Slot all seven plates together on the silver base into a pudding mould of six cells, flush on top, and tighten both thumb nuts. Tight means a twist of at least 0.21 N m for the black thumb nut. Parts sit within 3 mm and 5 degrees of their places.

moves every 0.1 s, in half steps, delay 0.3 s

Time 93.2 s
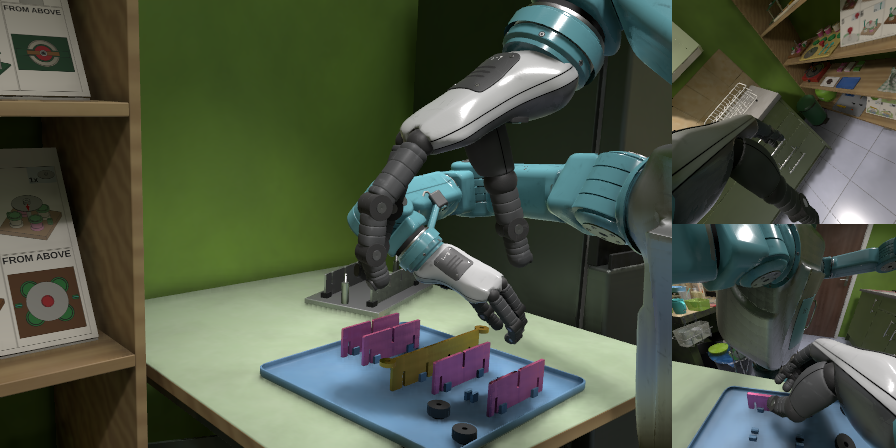C511 R558580470554578531554496416018t516530624i521563625m504563625e556539531 L519532363500600500591500542096t515512623i521394624m504394625e573520319

R500512500498500501500
hold
hold
R497506499
R497512499
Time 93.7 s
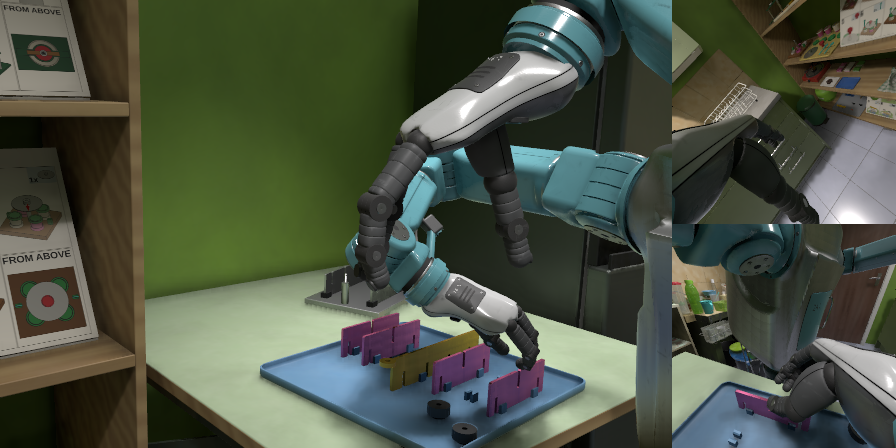C511 R559585464551576540566495425018t516530624i521563625m504563625e543533523 L519532363500600500591500542096t515512623i521394624m504394625e573520319

R499518498
R499524498
R500532500
R500534500
R500528500e486490489
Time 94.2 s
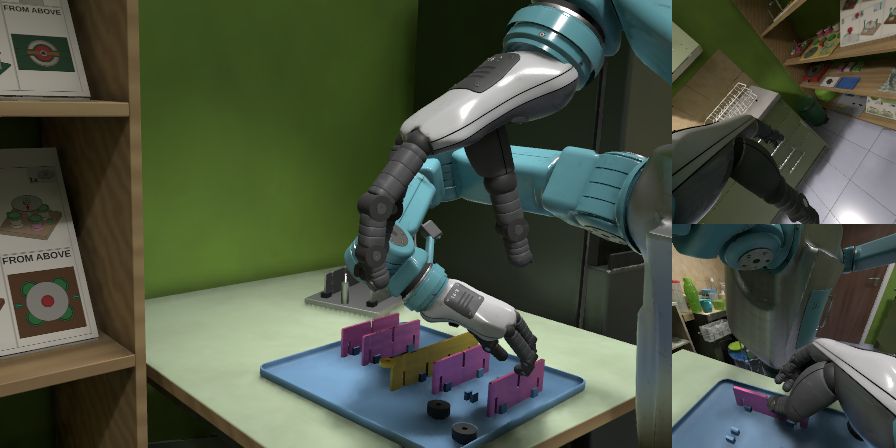C511 R558588464551577539566495425018t516530624i521563625m504563625e542533523 L519532363500600500591500542096t515512623i521394624m504394625e573520319

R500520500
hold
hold
R500500500
hold
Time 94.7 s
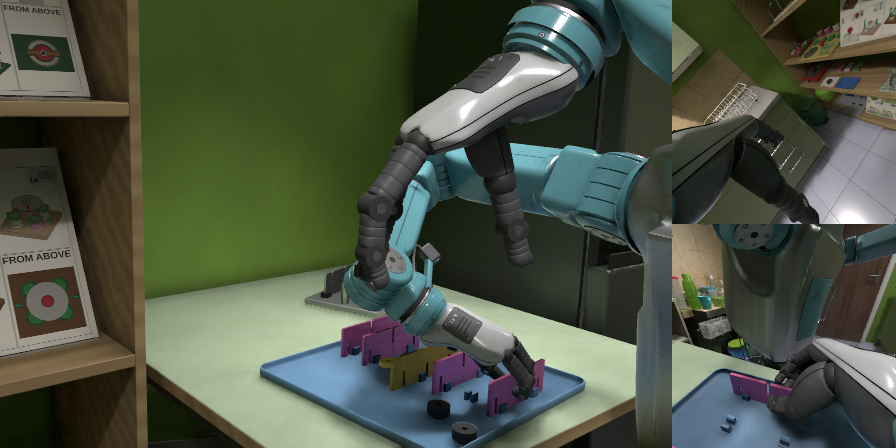C511 R558595464551576539566495425018t516530624i521563625m504563625e539531520 L519532363500600500591500542096t515512623i521394624m504394625e573520319

Rt500502500i500498500m501498500
Rt500504500i500496500m501496500
Rm500496500
Rt499503500i500496500m500496500
Rt499503500i500496500m500496500
Rt500503500i500496500m500496500
Rt500503500i500495500m500495500
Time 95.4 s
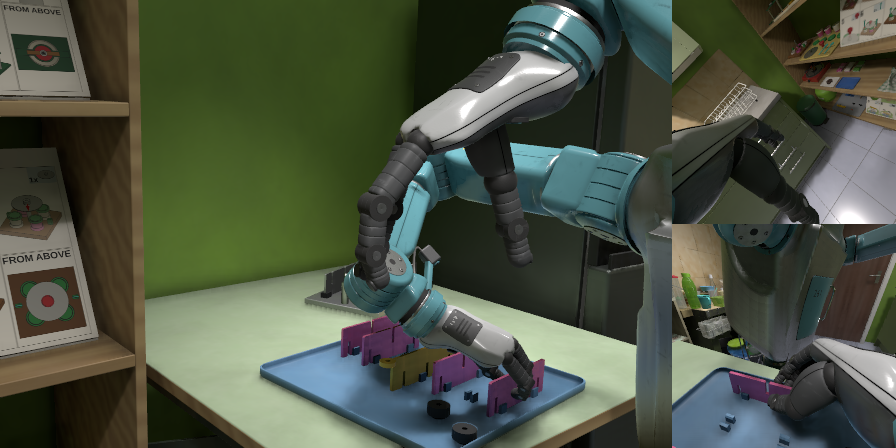C511 R558595464551577539566495425012t516533624i521560625m504560625e539531520 L519532363500600500591500542096t515512623i521394624m504394625e573520319

Rt500503500i500495500m500495500
Rt500503500i500495500m500496500
Rt500501500i500499500m500500499
Rt501506498i499497498m500499499
Rt501511496i499494497m500497498
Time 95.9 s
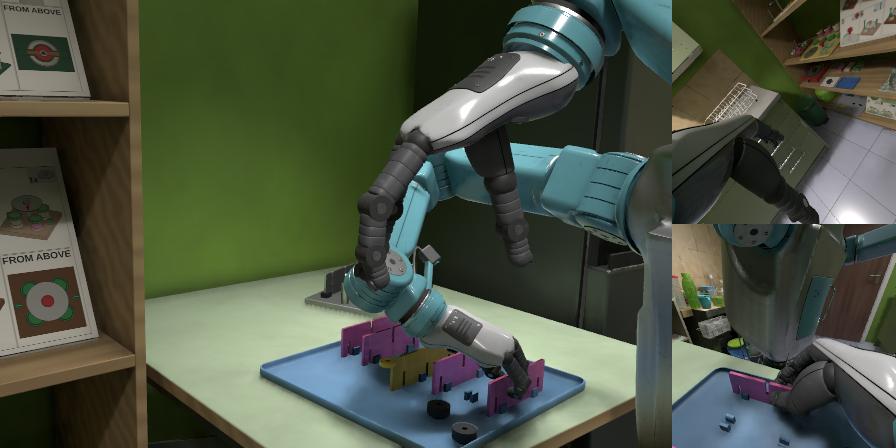C511 R558595464551577539566495425002t515536624i521554625m504554625e539531520 L519532363500600500591500542096t515512623i521394624m504394625e573520319

R500498500t501512496i499493497m500496498
R500488500i500492497m500495498
R500474500
R500452500t501511496
R500434500
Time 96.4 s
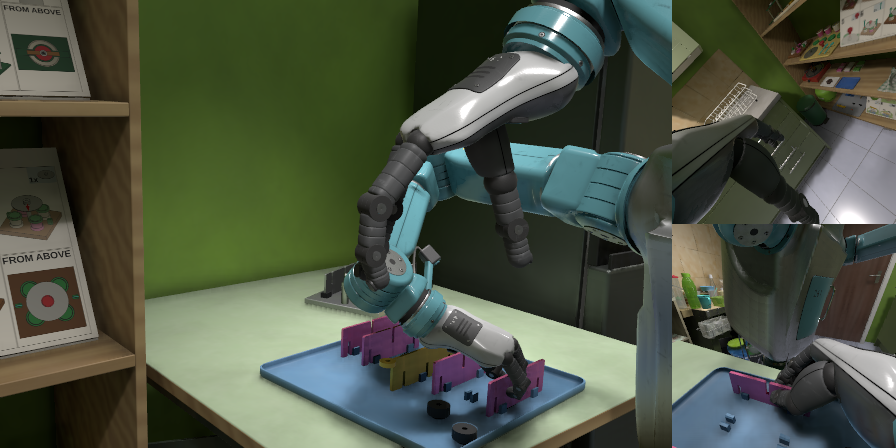C511 R558595464551577539566495425000t515538624i521553625m504553625e539531520 L519532363500600500591500542096t515512623i521394624m504394625e573520319

R500428504500504500500
R497432512500510500500
R491450530501526497500
R488470549501540497500
R488488567501554497500e620600544
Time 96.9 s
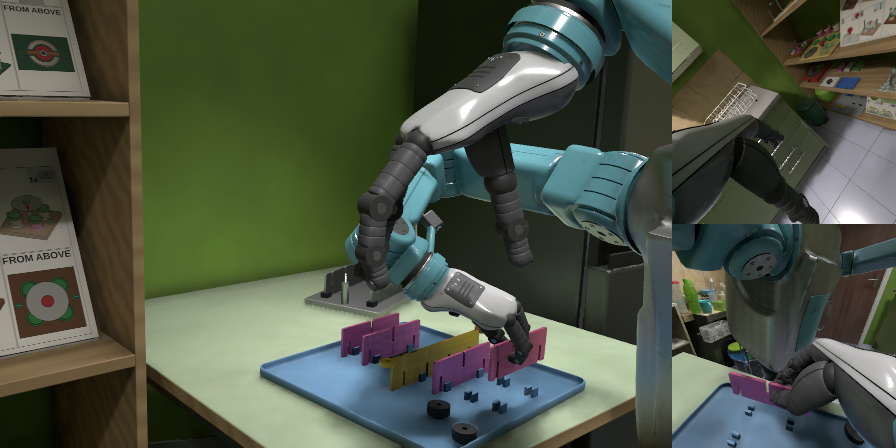C511 R558582464551577538565495424000t515538624i522552625m504553625e544531524 L519532363500600500591500542096t515512623i521394624m504394625e573520319

R484498574502562499500e627592530
R486502578502564499500e621564517
R487502580501564497500e612528512
R488502582502564499500e602504508
R488500582502564499500e590506500
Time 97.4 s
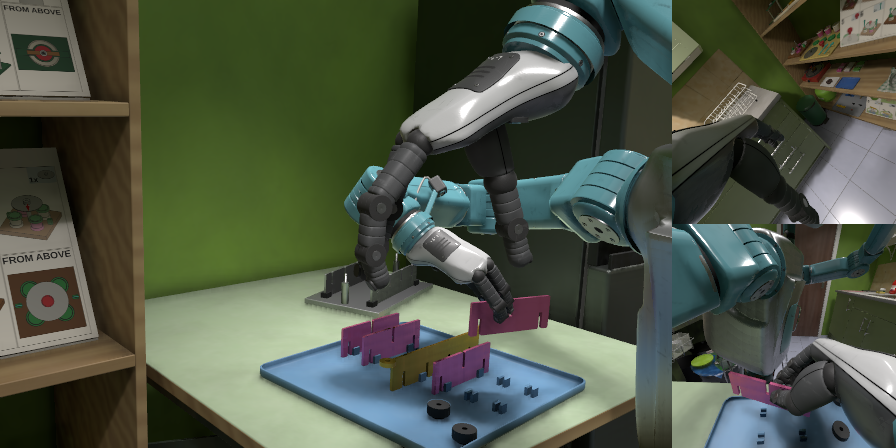C511 R556574477562577515530495405000t515538624i522552625m504553625e570552535 L519532364500600500591500542096t515512623i521394624m504394625e573520319

R487500580502564499500
R488500577502564499500
R491502578502564499500
R491502578502566499500
R491500578502566499500
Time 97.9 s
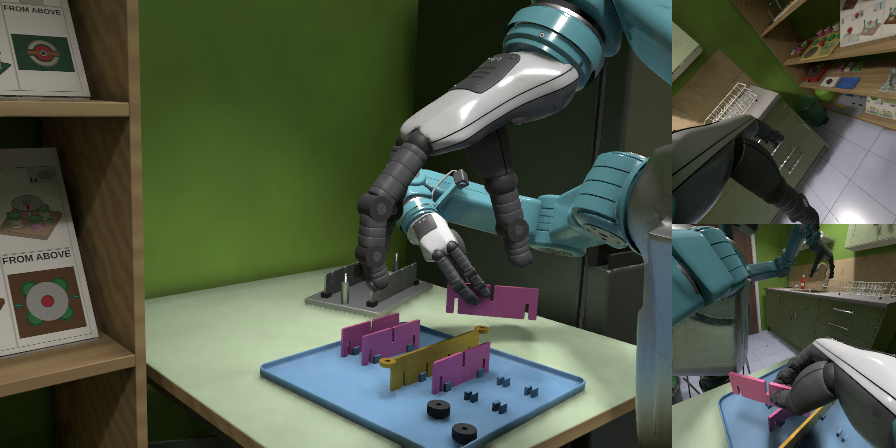C511 R553574494562576480477494403000t515538624i522552625m504553625e596558535 L519532363500600500591500542096t515512623i521394624m504394625e573520319

R491500578502564499500e549496487
R490500576503564501500
R492500576503564501500
R492500576502566499500
R493500573502566499500e533512481
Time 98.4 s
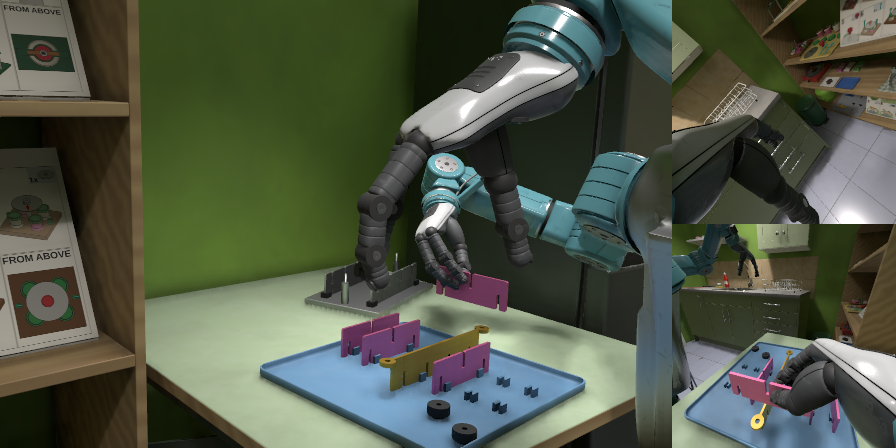C511 R550574516537576446422495438000t515538624i522552625m504553625e611560531 L519532363500600500591500542096t515512623i521394624m504394625e573520319

R493500573502564499500
R492502571500564500500
R494500570500566500500
R494500570503566501500
R493500569503564501500
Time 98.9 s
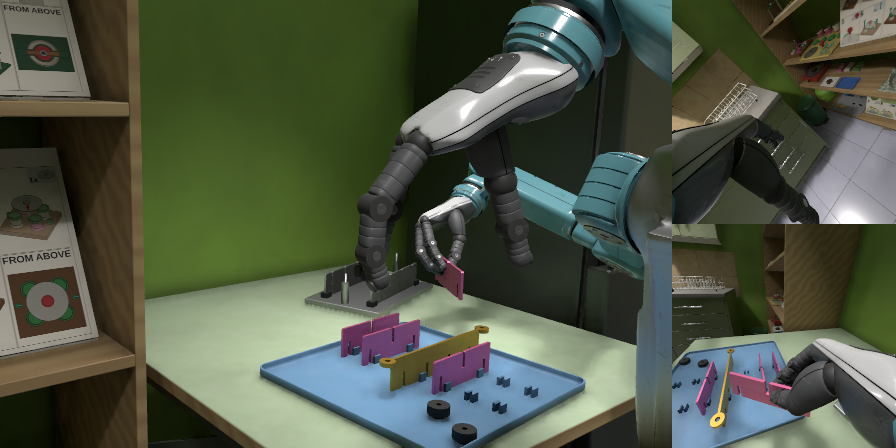C511 R546574536501576435400496494000t515538624i522552625m504553625e621562526 L519532363500600500591500542096t515512623i521394624m504394625e573520319

R490500568502564499500
R490500568502566499500
R490500568503566501500
R489500566501566502500
R489500564500564500500e504508494 Le500502500
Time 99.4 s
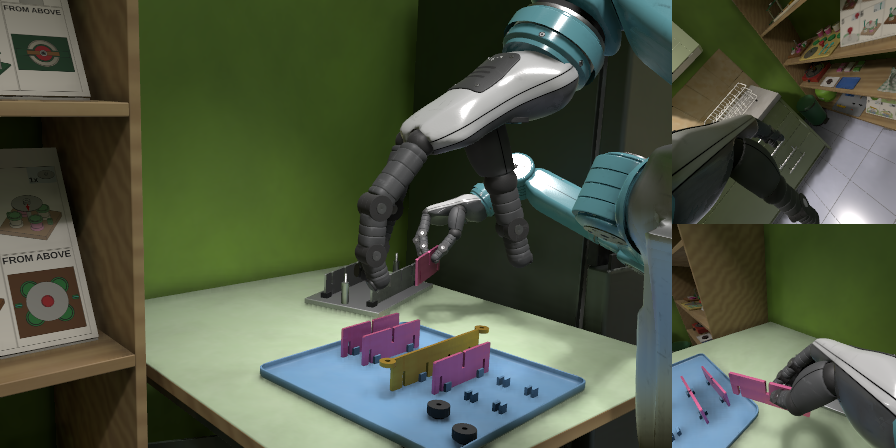C511 R544575553467576444411496546000t515538624i522552625m504553625e629563521 L519532363500600500591500542096t515512623i521394624m504394625e573520319

R489500564502566499500e493512499 Le500502500
R485498565502566499500e485506506
R484498564502566499500e479500516 Le502494499
R484500564503566501500
R482500564503564501500
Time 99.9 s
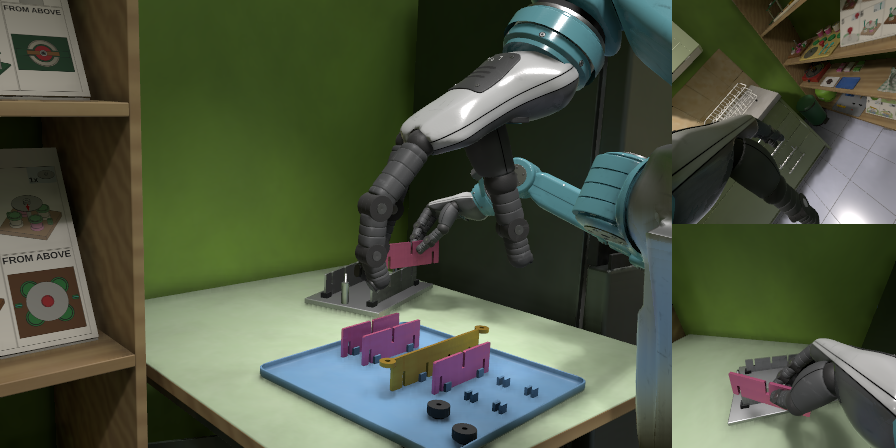C511 R541575572442576472453496588000t515538624i522552625m504553625e632563518 L519532363500600500591500542096t515512623i521394624m504394625e573520319

R481498563502564499500
R481500563502566499500
R481502561502564499500
R483512551502550499500
R487522536502536499500
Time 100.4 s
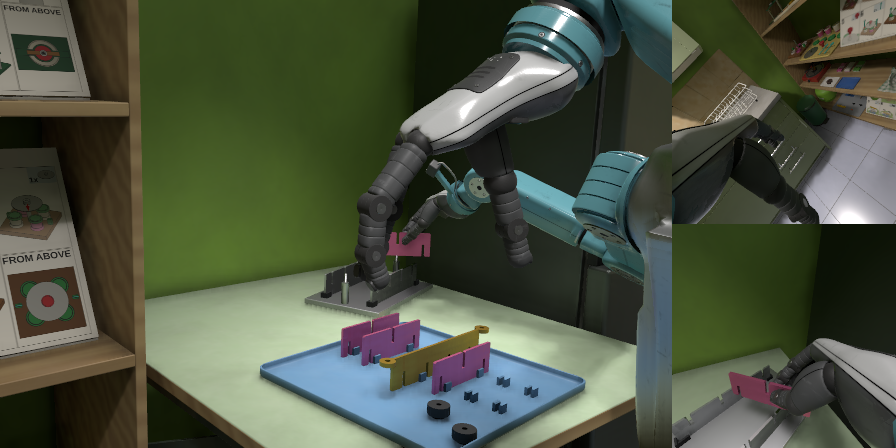C511 R537575593437577514517496598000t515538624i522552625m504553625e621565524 L519532363500600500591500542096t515512623i521394624m504394625e573520319

R493524518502520499500e473500508
R495520504502508499500e495498502
R500512500
hold
hold
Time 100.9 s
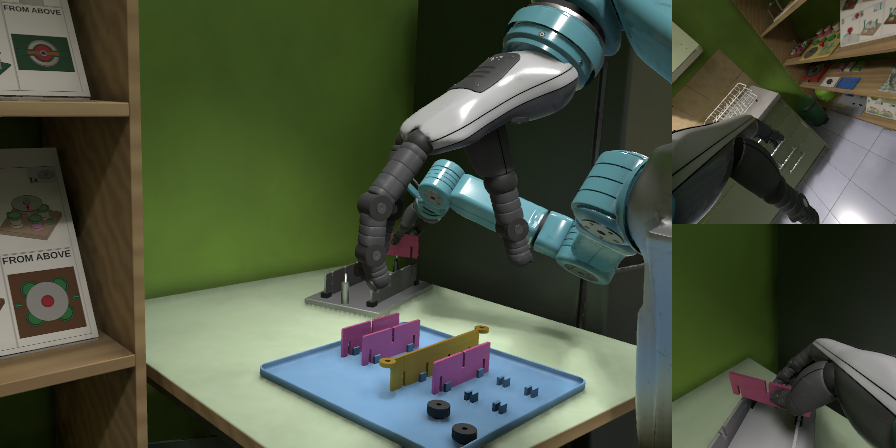C511 R535578605447576537554496584000t515538624i522552625m504553625e606565530 L519532363500600500591500542096t515512623i521394624m504394625e573520319

hold
R500502500502500499500
R502504499504500498500
R502508499505500498500
R500510500
R500510500
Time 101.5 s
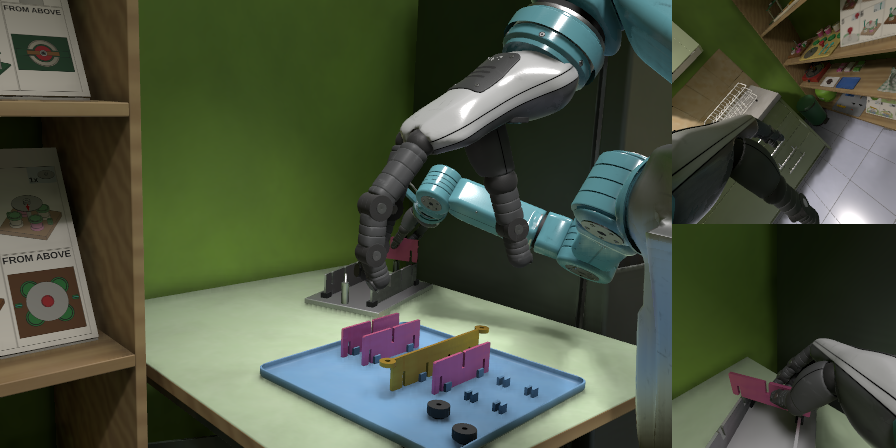C511 R534580606448576539555495583000t515538624i522552625m504553625e607565530 L519532363500600500591500542096t515512623i521394624m504394625e573520319

R500510500
R500510500
R500510500
R500512500
R500512500
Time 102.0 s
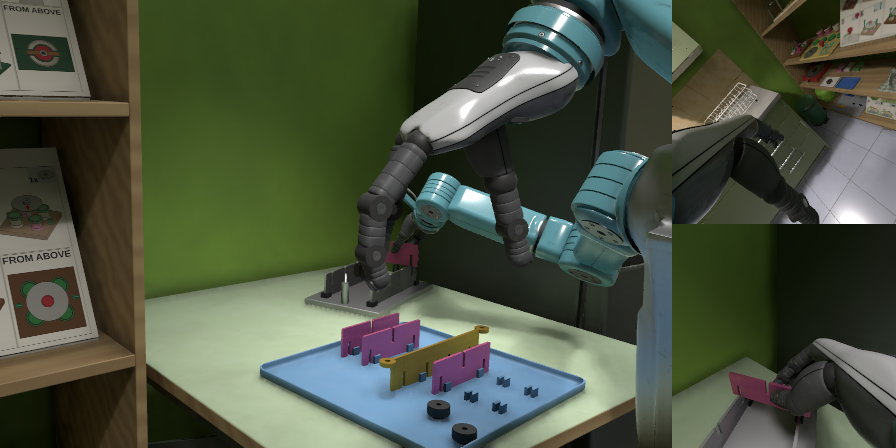C511 R535583606449576541555492583000t515538624i522552625m504553625e607567529 L519532363500600500591500542096t515512623i521394624m504394625e573520319

R500510500
R502510499
R502508499
R500504500
hold
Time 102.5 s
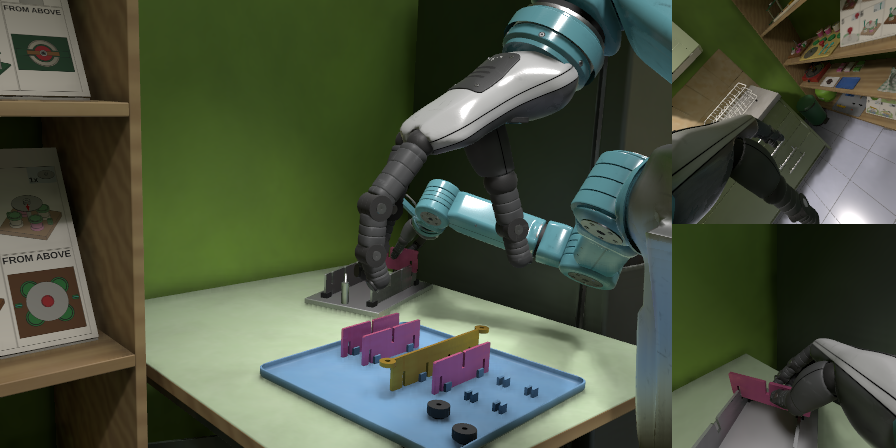C511 R535586606449576541555492583000t515538624i522552625m504553625e607568529 L519532363500600500591500542096t515512623i521394624m504394625e573520319

hold
hold
R500502500
R500506500
R500510500
R500510500m501495497
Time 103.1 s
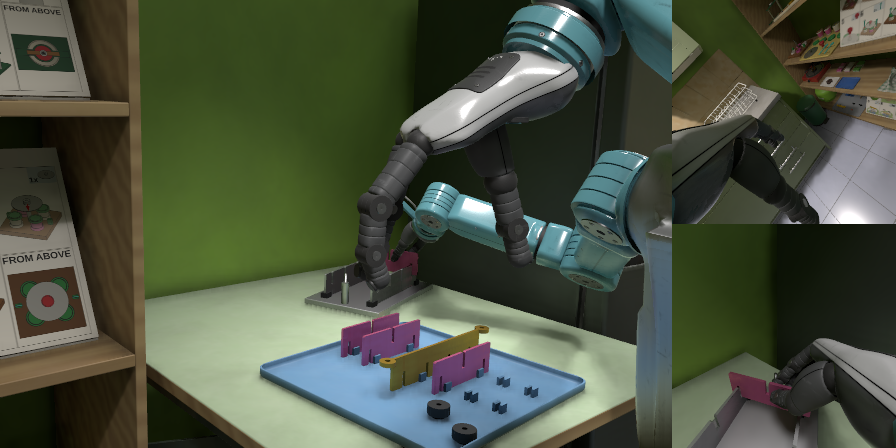C511 R535587606449576541555492583000t515538624i522552625m504553625e607568529 L519532363500600500591500542096t515512623i521394624m504394625e573520319

R500510500
R500510500
R500512500501502502500
R499512498
R499510498
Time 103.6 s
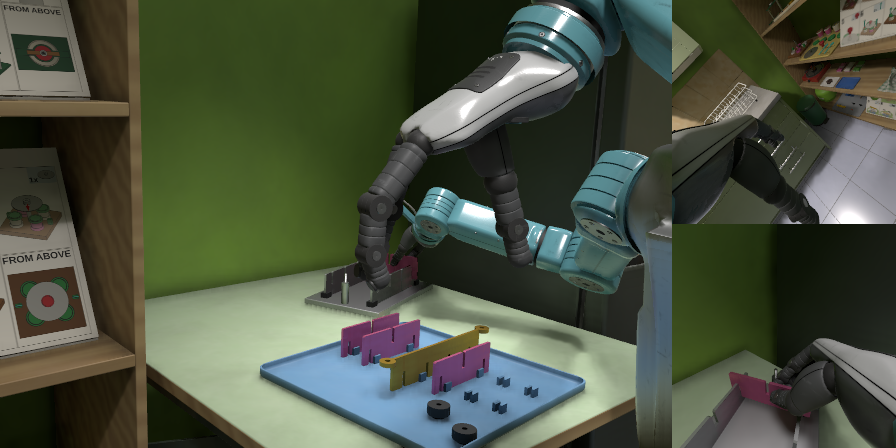C511 R535590606449576541555492583000t515538624i522552625m504552625e607569528 L519532363500600500591500542096t515512623i521394624m504394625e573520319

R500510500
R500510500
R500510500
R502508499
hold
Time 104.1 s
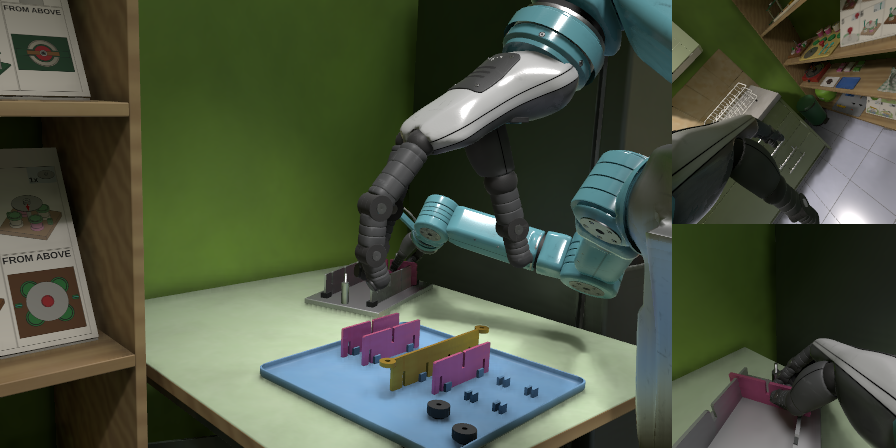C511 R535593606449575541556492583000t515538624i522552625m504552625e607571527 L519532363500600500591500542096t515512623i521394624m504394625e573520319

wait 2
Rt500506498i499496498m500498499
Rt500499500i500499500m500499500
Ri500501500m500501500
Rt500498500i500502500m500502500
Rt500498500i500502500m500503500
Rt500498500i500503500m500503500
Rt500494500i500508500m500508500
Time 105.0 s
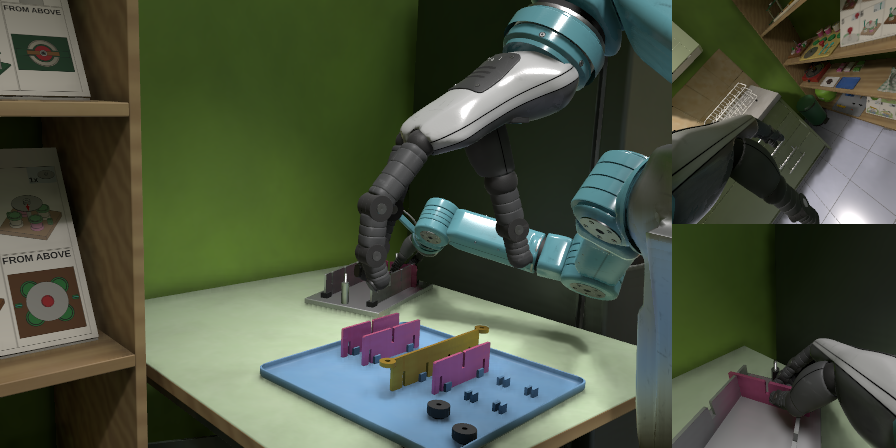C511 R535594606449575542556492583002t516537624i522553625m504553625e607572527 L519532363500600500591500542096t515512623i521394624m504394625e573520319

Rt500496500
R498500501i500506500
hold
R500492500m500501500
R500476500e503486507
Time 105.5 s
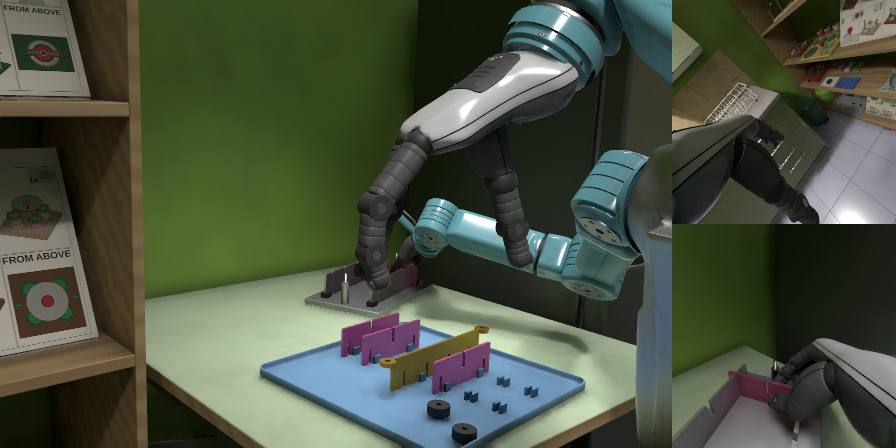C511 R535594606449575541556492583014t516532624i522561625m504561625e607572527 L519532363500600500591500542096t515512623i521394624m504394625e573520319

R501456497499496498500e507478510
R501440493499490498500e513474510
R503442481498476496500
R507462466498460495500t499499500
R509482457497448493500
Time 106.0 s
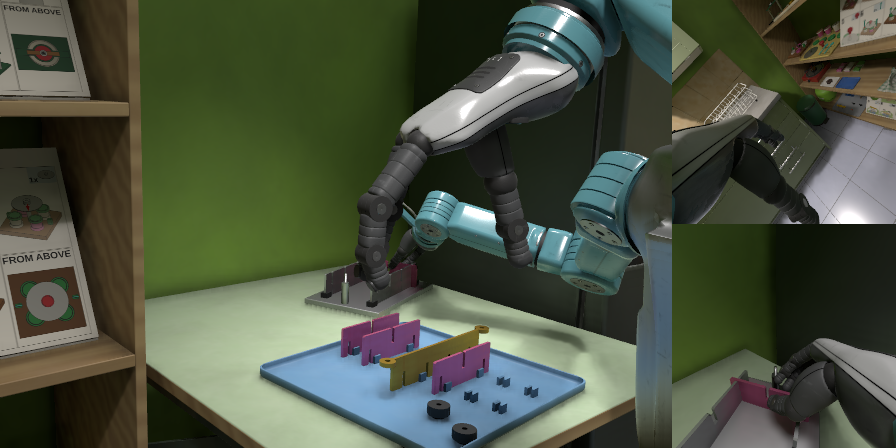C511 R535589605449576541555492583017t516531624i522563625m504563625e608569528 L519532363500600500591500542096t515512623i521394624m504394625e573520319

R511492450498440490500e570474480
R509498446498436490500e560482478
R509500446498434490500e545494478
R507498447499436492500e532504479
R507498447501436493500e521506484
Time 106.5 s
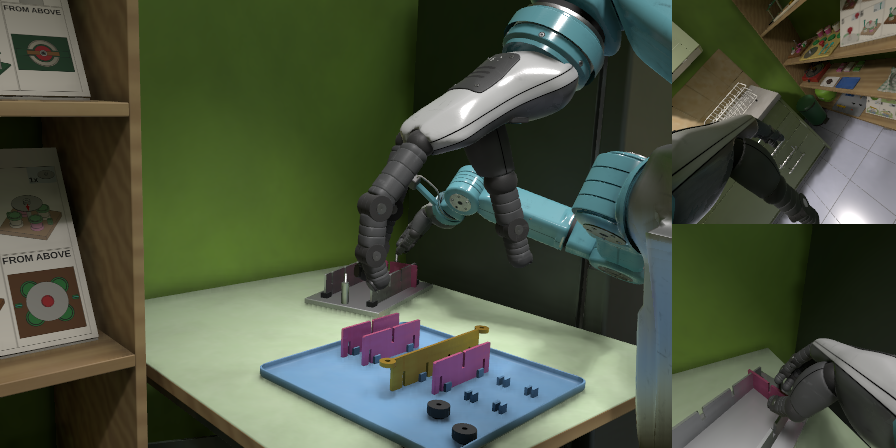C511 R536580595443580518520492598018t515530624i522563625m504563625e620563526 L519532363501600500591500542096t515512623i521394624m504394625e573520319

R506498445503434492500e516498491
R506500445503434492500
R506500445503434492500
R504500444505434491500
R503500442505434491500
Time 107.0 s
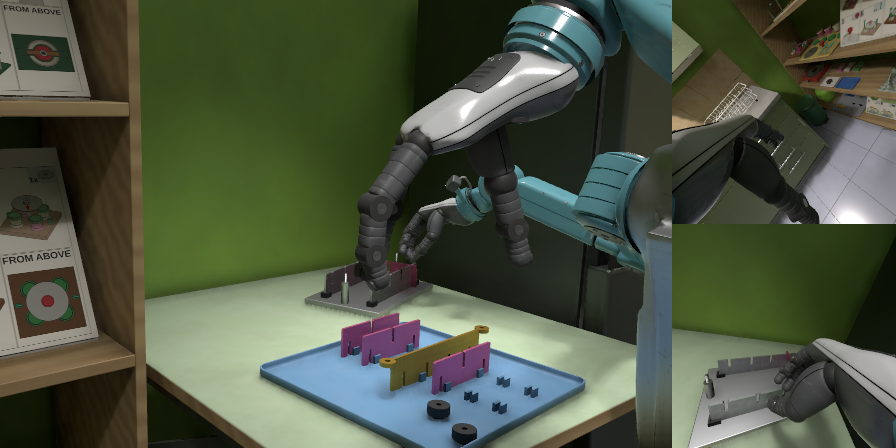C511 R538580579449585486461491592018t515530624i522563625m504563625e628563521 L519532363500600500591500542096t515512623i521394624m504394625e573520319

R504500444506436493500
R505500441507436495500
R505500441509436496500
R505500441510436498500
R504500439508434499500
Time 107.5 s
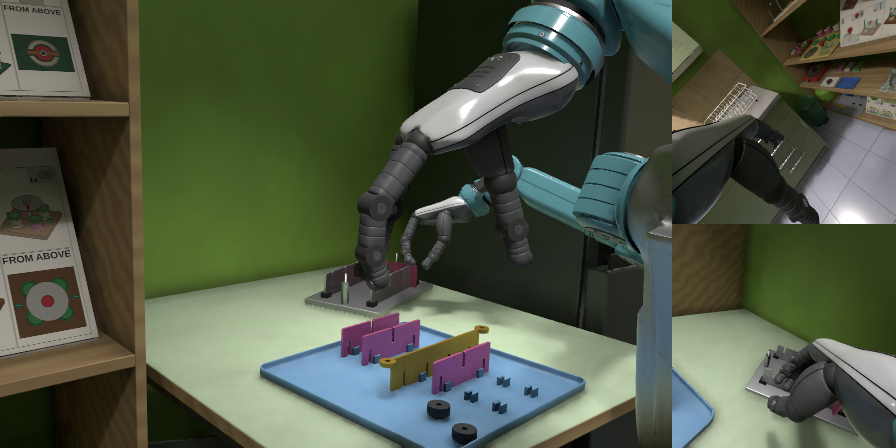C511 R540580563470589466416492553018t515530624i522563625m504563625e627560523 L519532363500600500591500542096t515512623i521394624m504394625e573520319

R504500439508434499500
R504500439508436499500
R504500439509436500500
R506500439510436502500
R506500439509436505500
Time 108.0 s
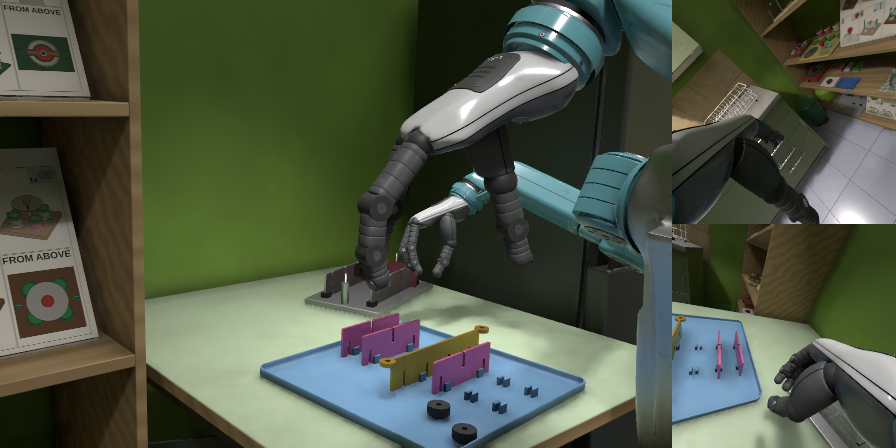C511 R542580547494593464401491495018t515530624i522563625m504563625e622560526 L519532363500600500591500542096t515512623i521394624m504394625e573520319

R506500439509436505500
R506498439507436506500e476484515
R508498438505438507500e478482514
R508500438505438507500e476494510
R508500438504436509500e472498510
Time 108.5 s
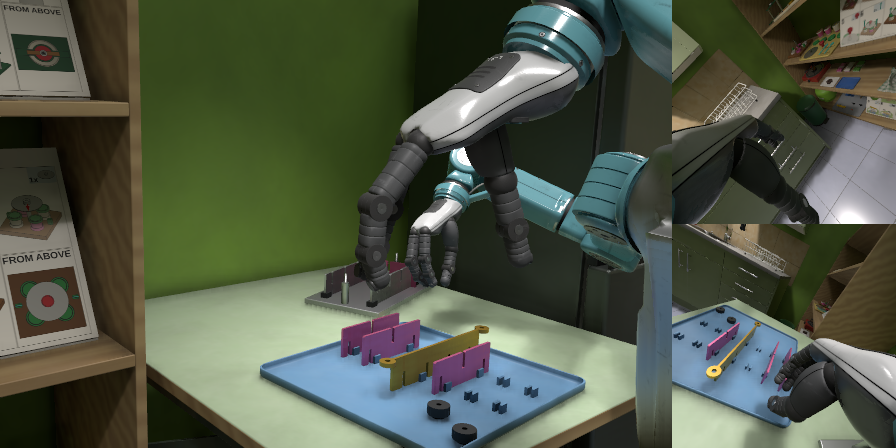C511 R544580531510596475421492439018t515530624i522563625m504563625e615560530 L519532363500600500591500542096t515512623i521394624m504394625e573520319

R508498438502436510500
R509498440502436510500
R509500440502438510500
R509500440500438509500
R510498439500436509500
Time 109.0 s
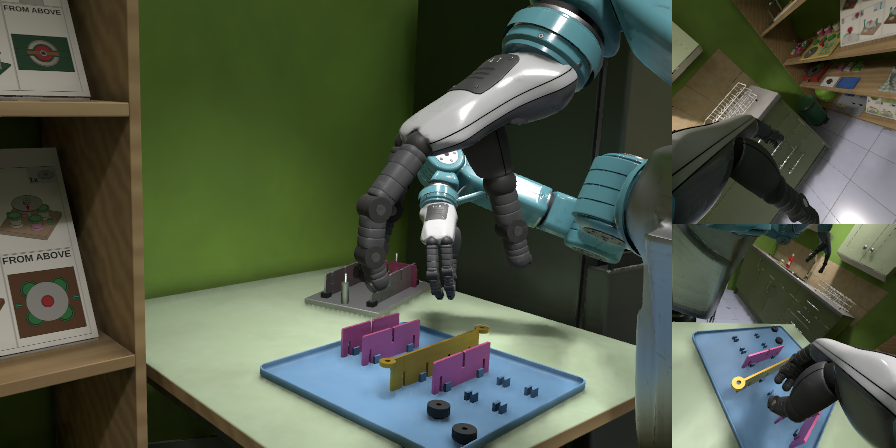C511 R546580515513598487470492405018t515530624i522563625m504563625e609558533 L519532363501600500591500542096t515512623i521394624m504394625e573520319

R509498440498436510500
R509500441496438511500e453490507
R509502441495438509500e454484509
R510508448495446509500
R507520460496458506500
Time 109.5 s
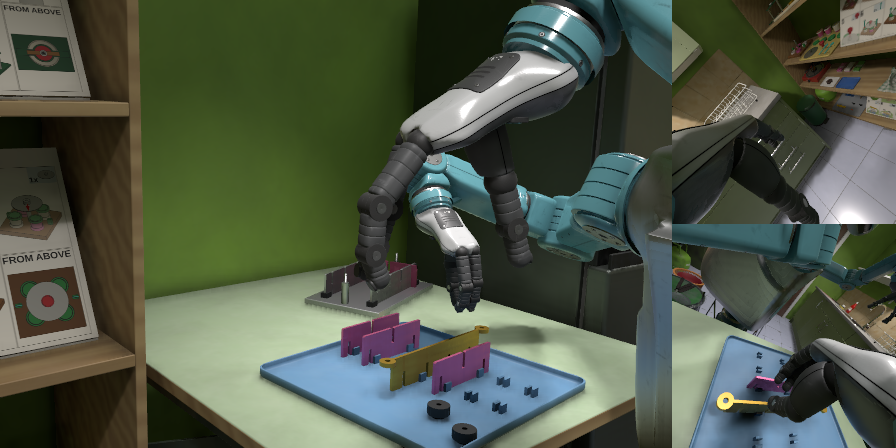C511 R548579498509599495529493405018t515530624i522563625m504563625e597558535 L519532363500600500591500542096t515512623i521394624m504394625e573520319

R504526474497474503500
R502524488498488501500
R501518497
hold
hold
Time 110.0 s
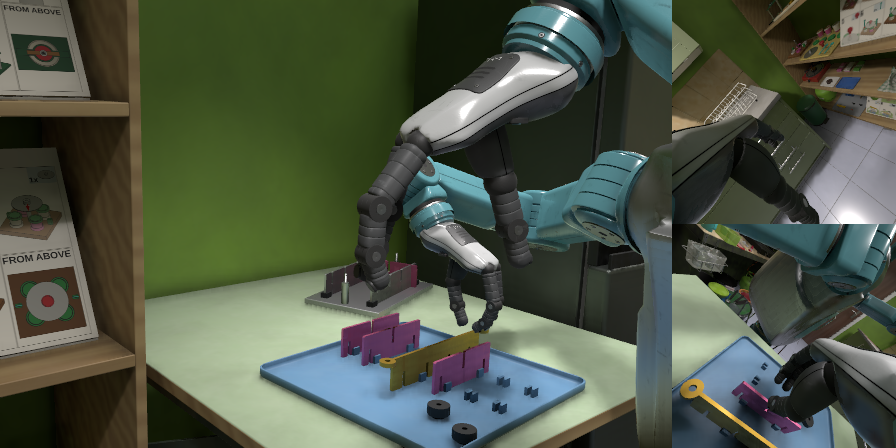C511 R550583486505600495567493426018t515530624i522563625m504563625e587555536 L519532363500600500591500542096t515512623i521394624m504394625e573520319

hold
R498510501501500502500
R498520501
R499532498
R499538498
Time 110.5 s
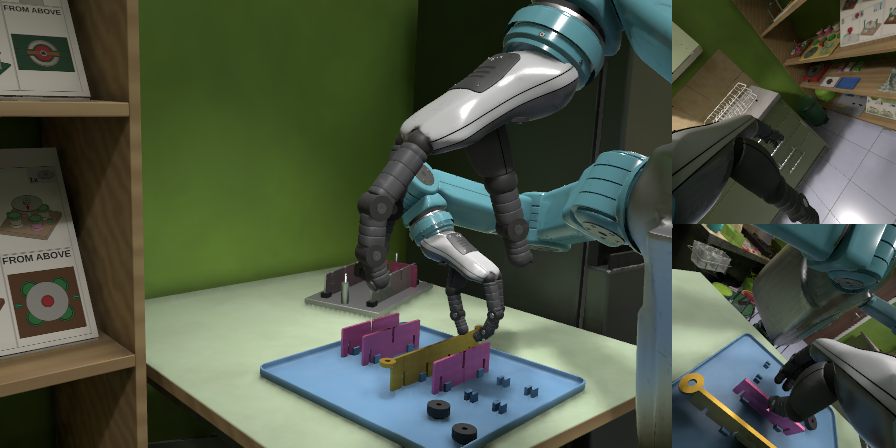C511 R550585486505600495568493427018t515530624i522563625m504563625e588556536 L519532363500600500591500542096t515512623i521394624m504394625e573520319

R500534500
R500524500
R500512500501500502500
R500504500
hold
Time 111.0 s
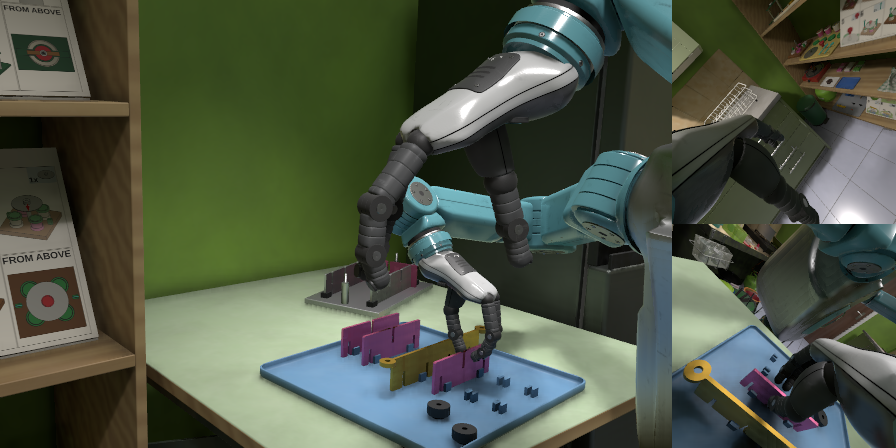C511 R550593486504600495569494427018t515530624i522563625m504563625e589557536 L519532363500600500591500542096t515512623i521394624m504394625e573520319

hold
Rt500504500i499496500m500496500
hold
Ri500496500m500496500
Rt500503500i500495500m500496500
Rt500503500m500496500
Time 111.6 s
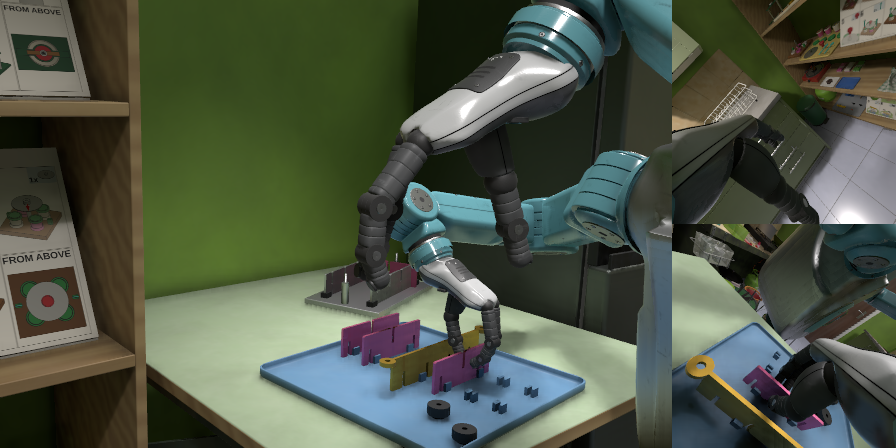C511 R550595486503600496569494427017t515531624i521562625m504562625e590558535 L519532363500600500591500542096t515512623i521394624m504394625e573520319

Ri500495500m500496500
Rt500503500i500495500m500496500
Rt500503500i500495500m500496500
Rt500503500m500496500
Rt500503499i500497499m500500499
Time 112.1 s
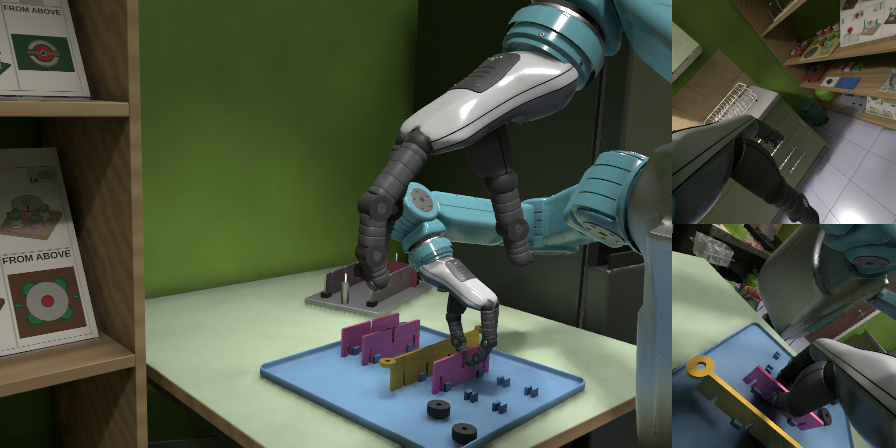C511 R550595486503600496569495427005t515536624i521556625m504556625e590558535 L519532363500600500591500542096t515512623i521394624m504394625e573520319

Rt501508497i499495497m500499498
Rt502513495i499492496m500498498
R500494500
R500482500t501511496m500496499
R500464500
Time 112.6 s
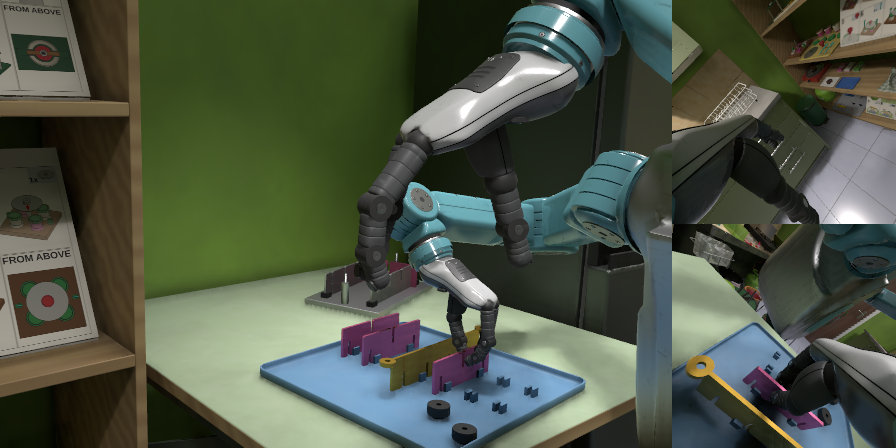C511 R550595486503600496569495427000t515538624i521552625m504554624e590558535 L519532363500600500591500542096t515512623i521394624m504394625e573520319

R499442498e486488504
R498430501500502500500e482484504
R498428505500506500500e484486503
R496440517499516498500e502488504
R493460529499534498500e528482505
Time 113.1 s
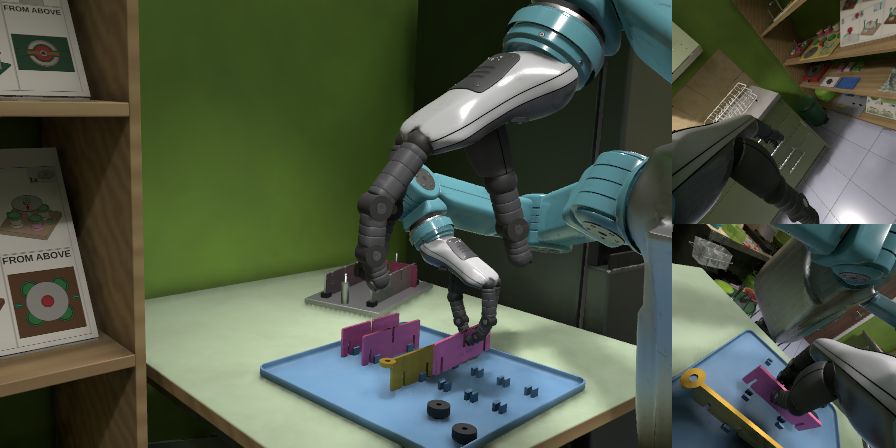C511 R550585486503600496568495427000t515538623i521552625m504553625e588556536 L519532363500600500591500542096t515512623i521394624m504394625e573520319

R489480544499548498500e551496502
R486492552500558500500e557510495
R485498557500564500500e560514491
R486502558502566499500
R484500557502564499500
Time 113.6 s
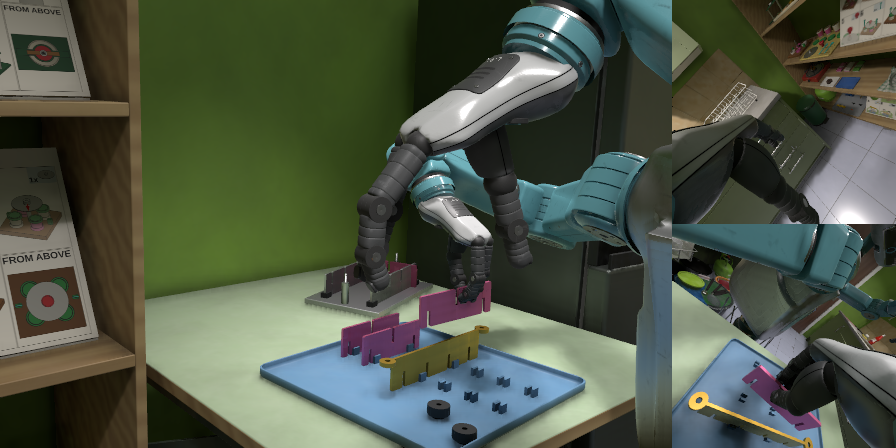C511 R548574493502600494545494411000t515538623i521552625m504553625e592554537 L519532363500600500591500542096t515512623i521394624m504394625e573520319

R485500557500564500500
R485500557501564502500
R485500557501564502500e545502487
R485500557500564500500e540502487
R485500557500564500500e529514485
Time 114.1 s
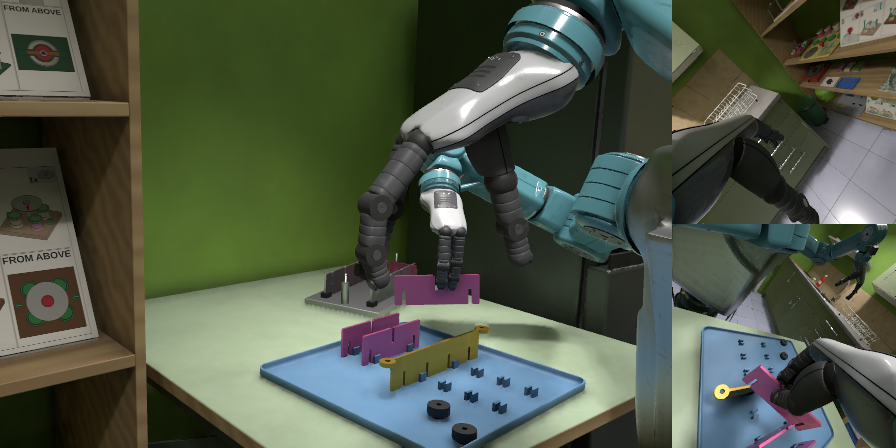C511 R544574509499600494486494401000t515538623i521552625m504553625e606557534 L519532363500600500591500542096t515512623i521394624m504394625e573520319

R485500557502564499500e524518485
R485500557502564499500e525510487
R485500557500564500500e526502489
R485500557501564502500e530496489
R485500555503564501500e525496491 Le500502500
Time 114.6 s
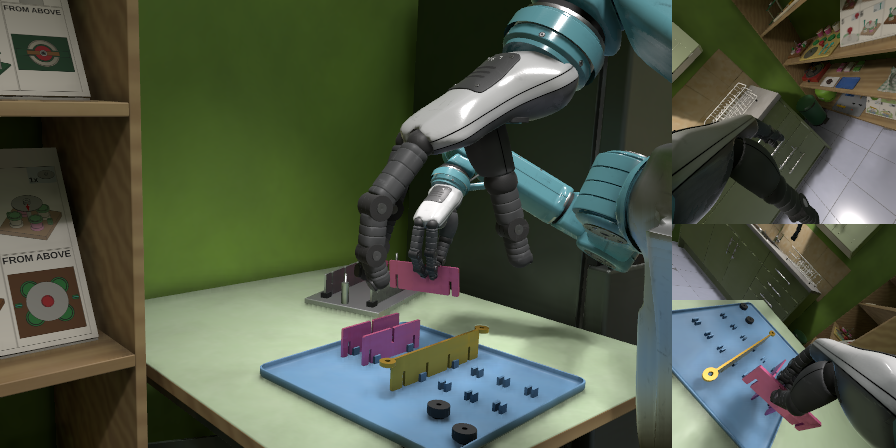C511 R540574523496600495437494422000t515538623i521552625m504553625e615560530 L519532364500600500591500542096t515512623i521394624m504394625e573520319

R485498555503564501500
R485498557501564502500
R485500557500564500500e503504497 Le498502501
R483500556502566499500e498504501
R483500556502566499500e493498505
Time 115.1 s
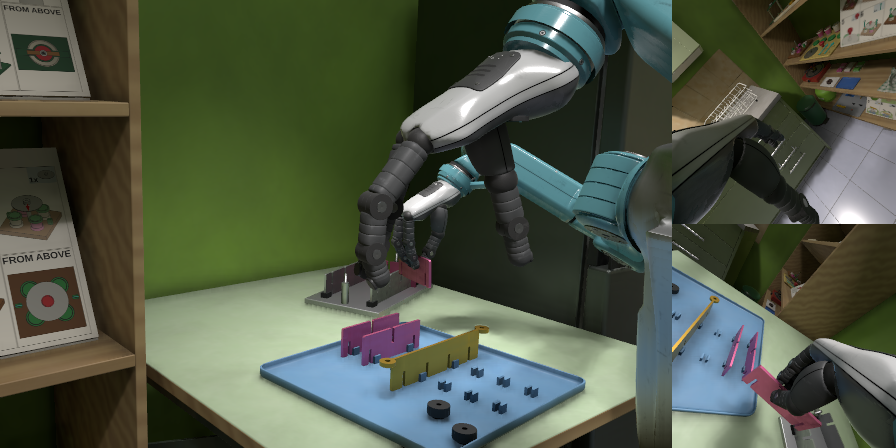C511 R536574540494600499403494477000t515538623i521552625m504553625e621559527 L519532363500600500591500542096t515512623i521394624m504394625e573520319

R485500555501564502500e480512504 Le502500499
R485500555501564502500e475512507
R483500556502564499500e471500513
R483500556501564497500
R483500556502564499500
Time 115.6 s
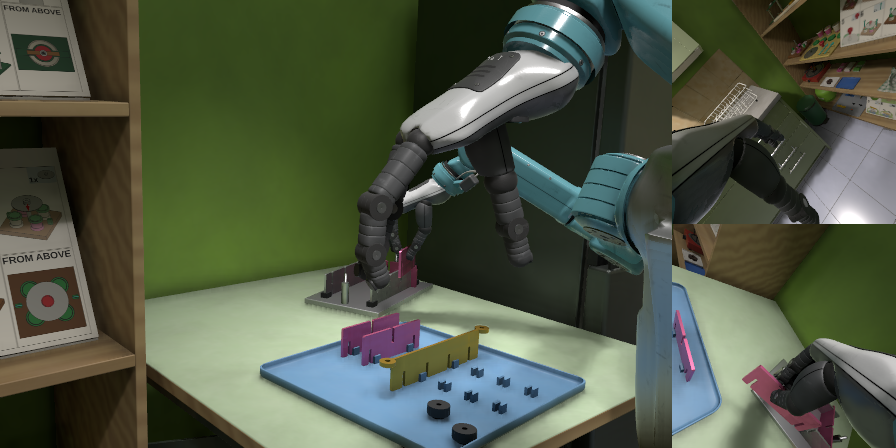C511 R532574555494600501407494537000t515538623i521552625m504553625e619560528 L519532363500600500591500542096t515512623i521394624m504394625e573520319

R483500556502566499500
R483500556502566499500
R483500556502564499500
R483502556502564499500
R483500556501564497500
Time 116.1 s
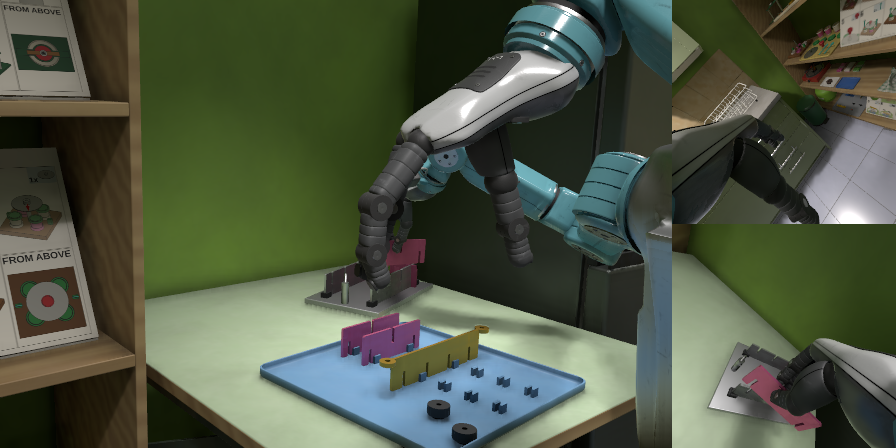C511 R528574571496600504445494583000t515538623i521552625m504553625e610558532 L519532363500600500591500542096t515512623i521394624m504394625e573520319

R483500556501566497500e428466514
R483500556502566499500
R482500554502564499500
R482500554501564497500m500495497
R484508548501556497500
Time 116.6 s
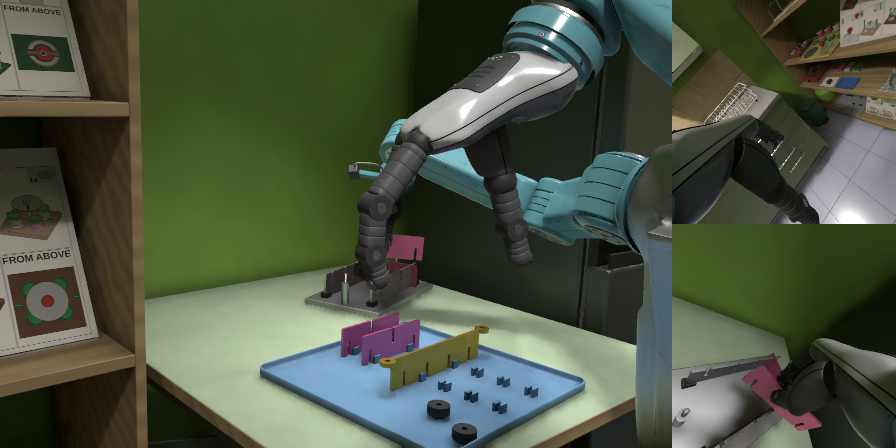C511 R524574586499600505502495600000t515538623i521552625m504553625e593551537 L519532363500600500591500542096t515512623i521394624m504394625e573520319

R487518536502544499500
R493524523502528499500
R498524510502512499500
R499516503
R499506498500500500500
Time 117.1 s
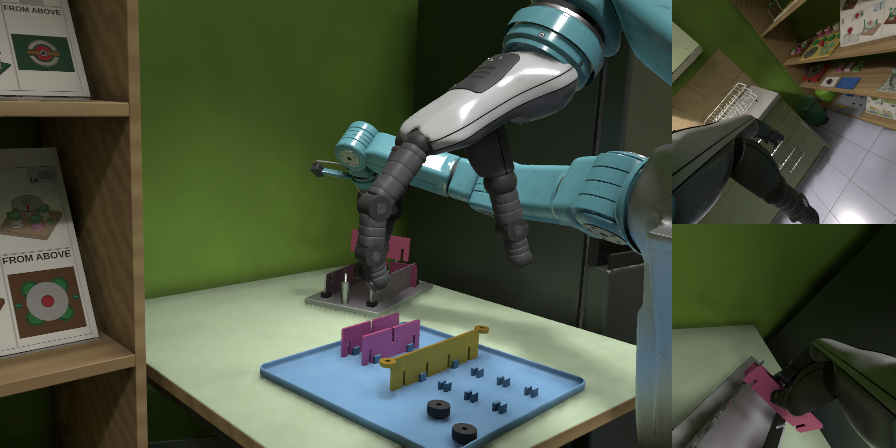C511 R521577599502600505549495587000t515538624i521552625m503553624e570543536 L519532363500600500591500542096t515512623i521394624m504394625e573520319

hold
hold
R500500500
R500502500501498497500t500511496m501496498
R498504501501496493500
